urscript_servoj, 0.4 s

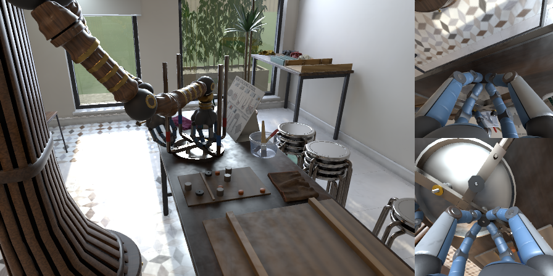R joints -6 33 -43 68 22 -92 124, 650 102 66, 0 0 -100, 20 -98 0, 23, tips 0 -21 177, 21 0 176, 1 21 177, -22 0 176. L joints 82 53 -135 115 21 -57 -6, 493 219 34, 35 -16 -92, -31 91 -27, 15, tips 0 18 179, 18 0 179, 0 -17 179, -18 0 179. Torso joints 501. Base. Camera 301 -1199 685, 24 88 -40, 96 -26 1
servoj([-0.1053, 0.5766, -0.7587, 1.1801, 0.3824, -1.6133, 2.1688]) # right
rq_move(225) # right
set_thumb([0.000, -0.021, 0.177]) # right
set_index([0.021, 0.000, 0.176]) # right
set_middle([0.001, 0.021, 0.177]) # right
set_ring([-0.022, 0.000, 0.176]) # right
servoj([1.4317, 0.9272, -2.3599, 2.0105, 0.3689, -0.9878, -0.1089]) # left
rq_move(235) # left
set_thumb([0.000, 0.018, 0.179]) # left
set_index([0.018, 0.000, 0.179]) # left
set_middle([0.000, -0.017, 0.179]) # left
set_ring([-0.018, 0.000, 0.179]) # left
set_torso([0.501])
set_base([0.000, 0.000, 0.0000])

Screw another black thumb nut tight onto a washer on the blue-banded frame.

servoj([-0.1698, 0.5506, -0.6378, 1.1774, 0.3148, -1.6319, 2.7432]) # right
rq_move(244) # right
set_thumb([0.000, -0.004, 0.167]) # right
set_index([-0.002, 0.000, 0.162]) # right
set_middle([-0.001, -0.004, 0.162]) # right
set_ring([0.002, -0.002, 0.161]) # right
servoj([1.4280, 0.9239, -2.3596, 2.0018, 0.3701, -0.9863, -0.1101]) # left
rq_move(233) # left
set_index([0.017, 0.000, 0.179]) # left
set_middle([0.001, -0.019, 0.180]) # left
set_ring([-0.020, 0.000, 0.179]) # left
set_base([0.000, 0.000, 0.0002])
